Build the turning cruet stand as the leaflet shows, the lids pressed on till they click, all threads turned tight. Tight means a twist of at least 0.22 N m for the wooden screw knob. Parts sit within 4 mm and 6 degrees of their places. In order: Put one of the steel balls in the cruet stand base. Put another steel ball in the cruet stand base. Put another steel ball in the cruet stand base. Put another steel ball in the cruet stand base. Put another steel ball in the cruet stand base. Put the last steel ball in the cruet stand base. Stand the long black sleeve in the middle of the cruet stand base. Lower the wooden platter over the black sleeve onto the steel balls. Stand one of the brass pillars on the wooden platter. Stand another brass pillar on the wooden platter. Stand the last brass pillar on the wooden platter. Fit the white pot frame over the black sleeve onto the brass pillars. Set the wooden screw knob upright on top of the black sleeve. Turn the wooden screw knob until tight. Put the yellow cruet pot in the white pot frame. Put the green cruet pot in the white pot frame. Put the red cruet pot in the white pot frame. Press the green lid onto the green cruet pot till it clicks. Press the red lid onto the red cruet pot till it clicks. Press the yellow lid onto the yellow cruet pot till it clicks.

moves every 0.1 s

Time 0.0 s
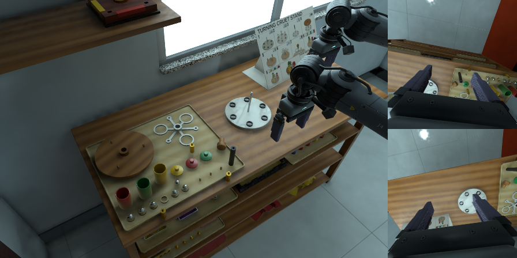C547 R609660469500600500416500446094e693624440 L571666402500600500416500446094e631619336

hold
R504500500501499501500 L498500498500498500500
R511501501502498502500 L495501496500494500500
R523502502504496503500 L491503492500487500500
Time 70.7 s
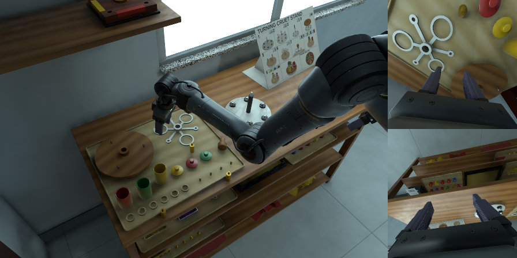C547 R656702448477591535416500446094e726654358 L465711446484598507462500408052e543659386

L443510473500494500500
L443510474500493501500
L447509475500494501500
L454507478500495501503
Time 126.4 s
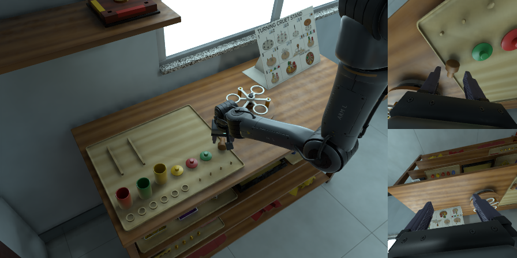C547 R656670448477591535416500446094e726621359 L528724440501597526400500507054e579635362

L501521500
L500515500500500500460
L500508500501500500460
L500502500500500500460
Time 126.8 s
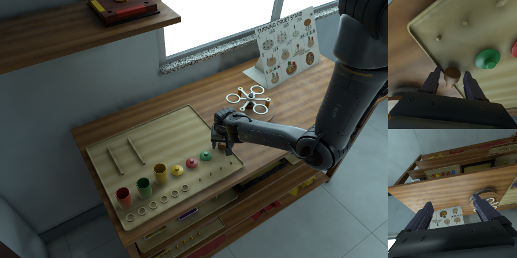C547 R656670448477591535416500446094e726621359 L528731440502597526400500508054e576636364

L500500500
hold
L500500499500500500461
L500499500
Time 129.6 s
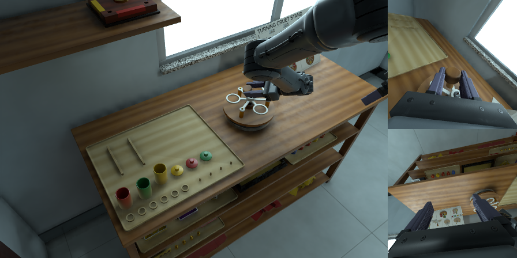C547 R656670448477591535416500446094e726621359 L553690483416538539531476592036e546612417

L515495521491516518500
L514497519492515516500
L511499514494511511500
L506501509496507507500
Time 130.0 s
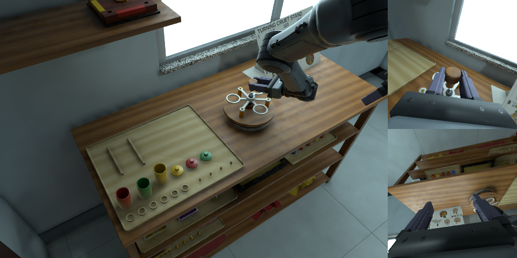C547 R656670448477591535416500446094e726621359 L559689492419524553554497584036e556610422

L502502504
hold
hold
L500500500500500500500
hold
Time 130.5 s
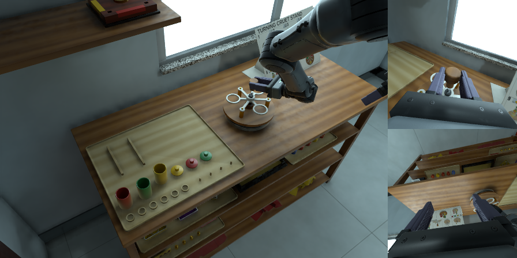C547 R656670448477591535416500446094e726621359 L559689493420523555556500583036e557610423

L501502500
L501504500
L500505499
L499506499
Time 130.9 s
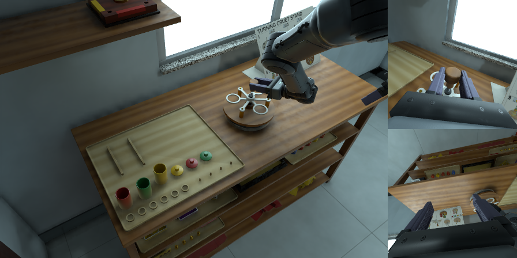C547 R656670448477591535416500446094e726621359 L559691493420522555556500583036e559611422

L500506500
L501506500
L500505500
L499505500
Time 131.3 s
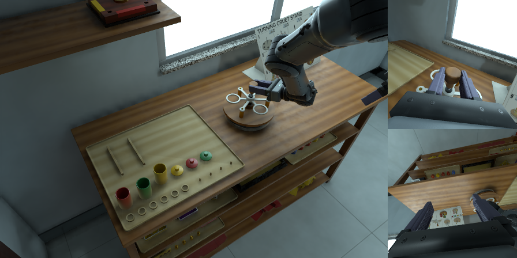C547 R656670448477591535416500446094e726621359 L559693493419522555556500583036e562612421

L500506500
L501506500
L501506500
L500504500
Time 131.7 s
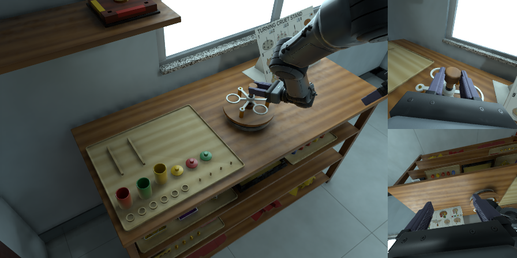C547 R656670448477591535416500446094e726621359 L559696493419522555556500583036e565614420

L500500500
hold
hold
hold
hold
hold
L500500500500500500514
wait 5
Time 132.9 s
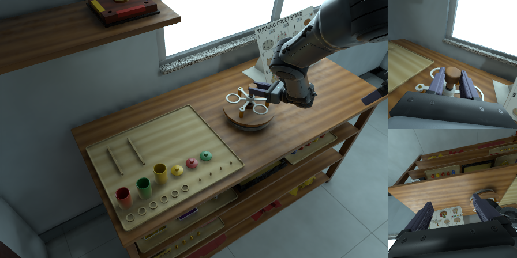C547 R656670448477591535416500446094e726621359 L559696493419522555556500583036e565614420

hold
hold
hold
L500500500499499498500
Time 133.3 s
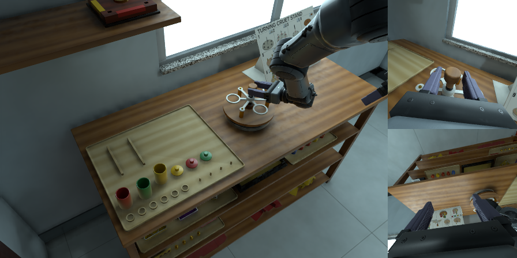C547 R656670448477591535416500446094e726621359 L559696493419522555556500583050e565614420

L500500500497497496500
L499501500495494491500
L500502500493491486500
L499501500492490484500
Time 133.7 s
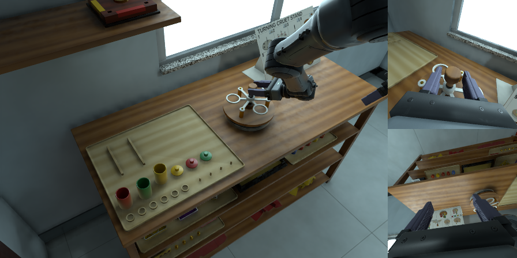C547 R656670448477591535416500446094e726621359 L559696493419537545549499587050e559613420

L500500500492489484500
L500501499492490484500
L501502499493490483500
L499501499494490483500
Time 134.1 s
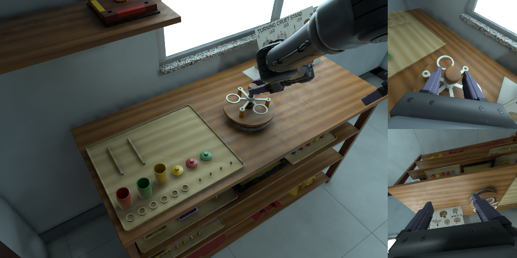C547 R656670448477591535416500446094e726621359 L559697492426562527534499594050e554615416

L500500500495490483500
L500501500496490484500
L500501500496490484500
L501501499497490483500
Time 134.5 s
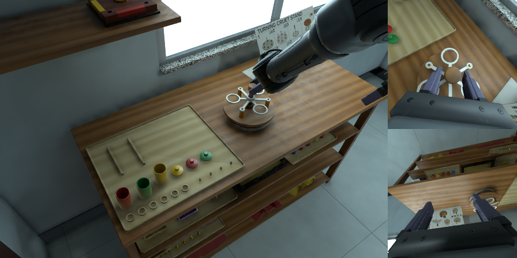C547 R656670448477591535416500446094e726621359 L559697492442580511518499598050e554618411

L501501500498490483500
L500501500498491484500
L501501500499491484500
L501501499500490483500
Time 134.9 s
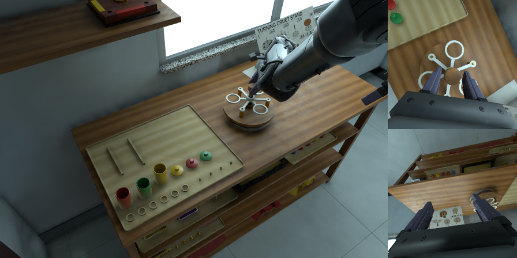C547 R656670448477591535416500446094e726621359 L559698492463593502504499600050e557622407

L501501500500490483500
L501500501501491484500
L501500500501490483500
L501500500501491485500
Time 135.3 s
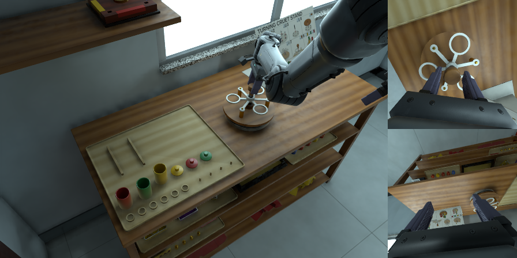C547 R656670448477591535416500446094e726621359 L560698492489599499488499599050e562624405

L500500500501494489500
L500500500501497494500
L500500500500498498500
hold
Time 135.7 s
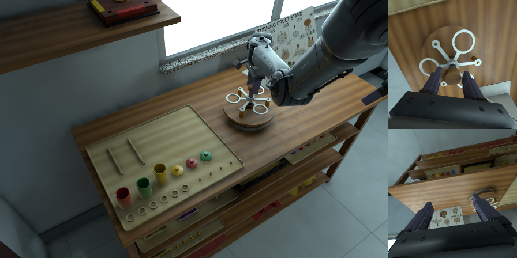C547 R656670448477591535416500446094e726621359 L560698492500600500481500598050e564625404

hold
L500500500500496500497
L500500500500477500497
L500500500500456500500
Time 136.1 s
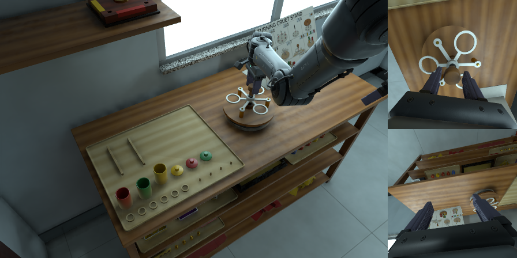C547 R656670448477591535416500446094e726621359 L560698492500600500466500594050e565625404

L500500500500446500500
L500500500500445500500
L500500500500445501500
L500500500500445501500
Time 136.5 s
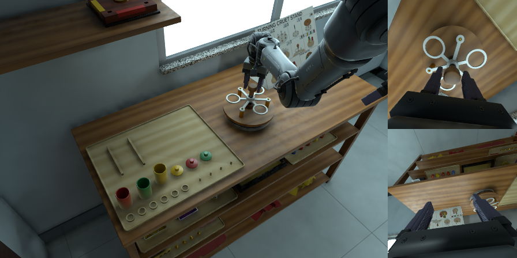C547 R656670448477591535416500446094e726621359 L560698492500600500407500537047e570626404

L501500500500445500500
L500500500500449500485
L500500500500469500500
hold
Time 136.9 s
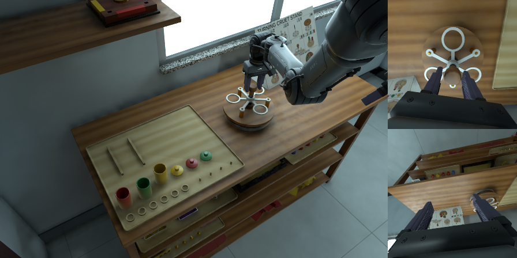C547 R656670448477591535416500446094e726621359 L560698492500600500405500468047e574624406

hold
L500500500
L500500500500500500500
L500500500500500500495
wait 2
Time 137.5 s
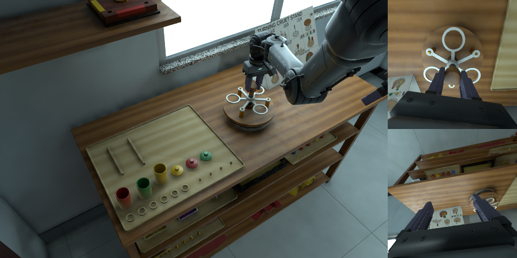C547 R656670448477591535416500446094e726621359 L560698492500600500405500467036e574624406

L500500500500525500500
L500500500500550500500
L500500500500557501500
L500500500500558501500
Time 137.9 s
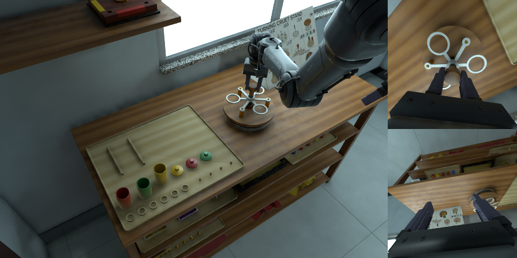C547 R656670448477591535416500446094e726621359 L560698492500600500407500537036e570626404

L500500500500559501500
L500500500500559501500
L500500500500558501500e491498502
L500500501500557500500
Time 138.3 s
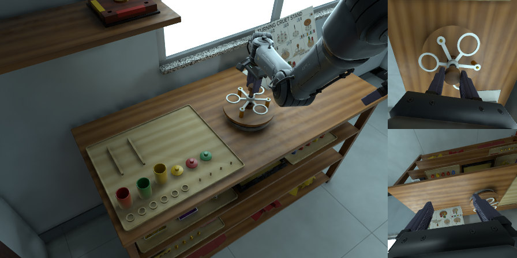C547 R656670448477591535416500446094e726621359 L560698492500600500471500596036e566625404

L500500501500558500500
L500500500500558500500
L500500501500558500500
L500500501501558500500
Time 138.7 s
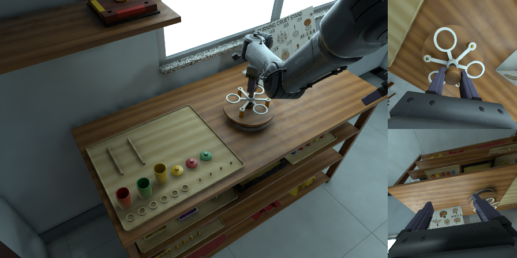C547 R656670448477591535416500446094e726621359 L560698492500600500557500582036e560622408

L500500501501557500500e484490511
L500500501500557500500
L500500501500558500500
L500500501501558500500
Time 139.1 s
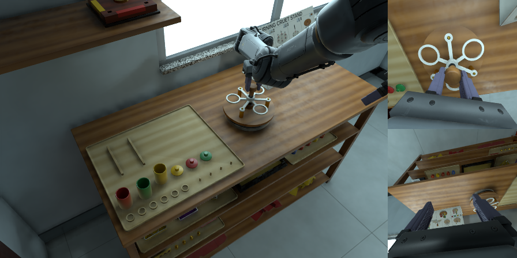C547 R656670448477591535416500446094e726621359 L560698492500600499600500506036e553616414

L500500501501558500500e488488510
L500500501500558500500
L500500501500557500500
L500500501500553500500
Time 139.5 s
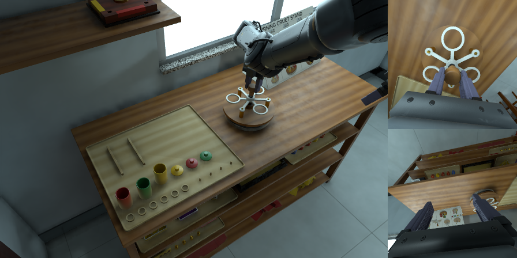C547 R656670448477591535416500446094e726621359 L560698492500600500568500427036e548610419

L500500500500533500500
L500500500500511500500
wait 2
L500500500500500500512
hold
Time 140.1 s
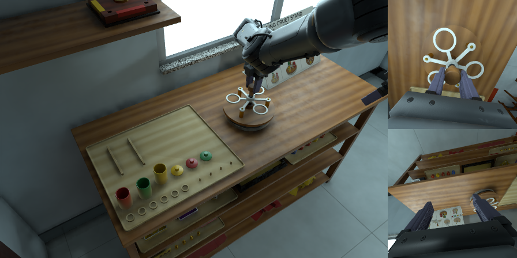C547 R656670448477591535416500446094e726621359 L560698492500600500553500415036e546608421

hold
hold
hold
hold
L500500501500496500500
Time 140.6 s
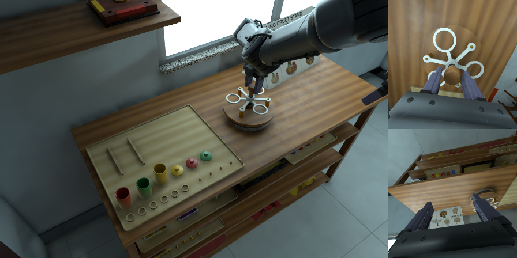C547 R656670448477591535416500446094e726621359 L560698492500600500553500415048e546608421

L500500501500477500500
L500500500501457500500
L501500499501449500500
L501501499500448500500
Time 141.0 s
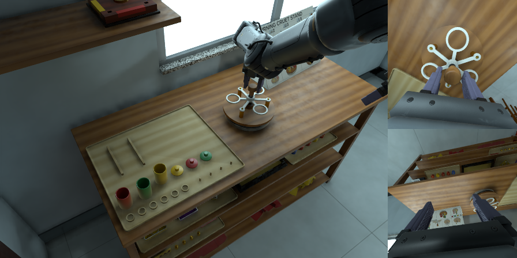C547 R656670448477591535416500446094e726621359 L560698492500600500589500455048e548611418

L500500501500447500500
L500500500500447500500
L500500499500448500500
L500500500500448500500
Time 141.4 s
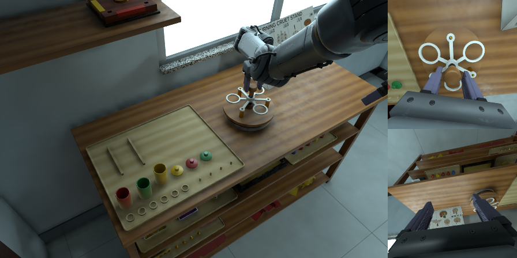C547 R656670448477591535416500446094e726621359 L560698492500600500594500534048e552616414

L500500501500448500500e515514486
L500500500500448500500
L500501499500447500500
L500500500500447501500
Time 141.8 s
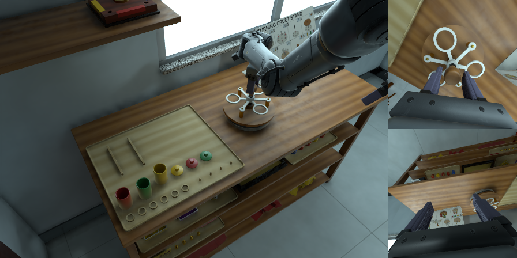C547 R656670448477591535416500446094e726621359 L560698492501600500539500592048e559622408

L500500500500448501500
L500500500500448500500
L500500501500448500500
L500500500500448501500
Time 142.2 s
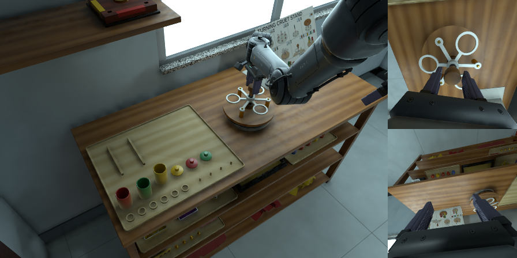C547 R656670448477591535416500446094e726621359 L560698492501600500459501591048e564625405

L501500500500448501500
L500500500500448500500
L500500501500448500500
L500500500500448501500
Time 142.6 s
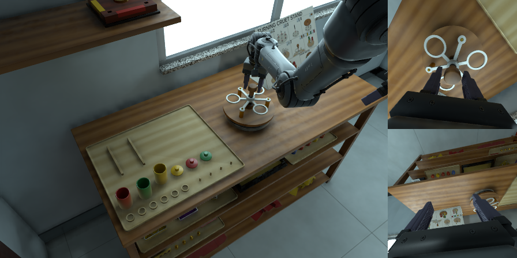C547 R656670448477591535416500446094e726621359 L560698492501600500406501533048e569625404

L500500500500448501500
L500500500500452500484
L500500500500470500500
hold
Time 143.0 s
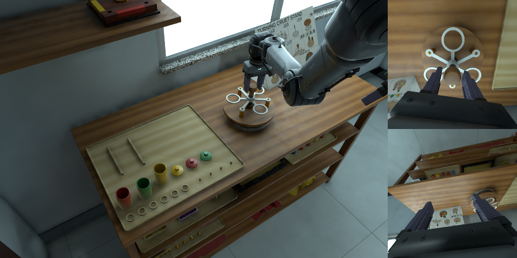C547 R656670448477591535416500446094e726621359 L560698492500600500405500468048e572625405

hold
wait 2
L500500501
L500500501500500500494
hold
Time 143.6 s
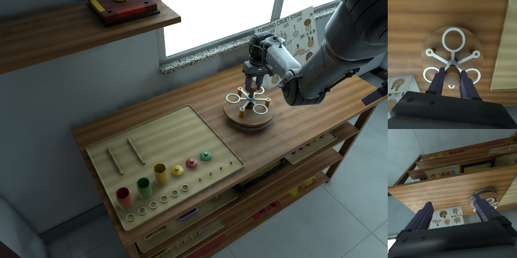C547 R656670448477591535416500446094e726621359 L560698492500600500406500467036e572625405

hold
L500500501501525500500
L500500501501550500500
L500500501500558500500
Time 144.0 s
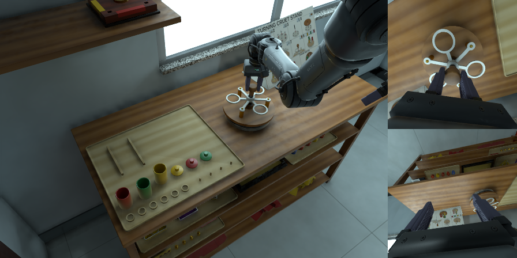C547 R656670448477591535416500446094e726621359 L560698492500600500401500514036e570626404

L500500501500559501500
L500500501500559501500
L500500501500559500500
L500500501500558500500
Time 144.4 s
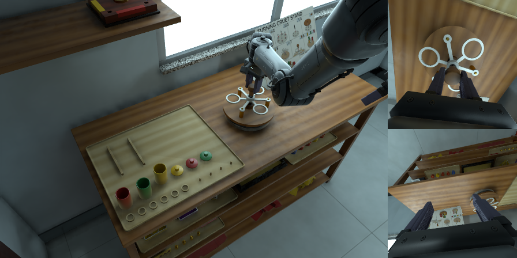C547 R656670448477591535416500446094e726621359 L560698492500600500450500586036e565625404

L500500501500558500500e490496505
L501500501500559500500
L501500501501559500500
L501500501501559500500
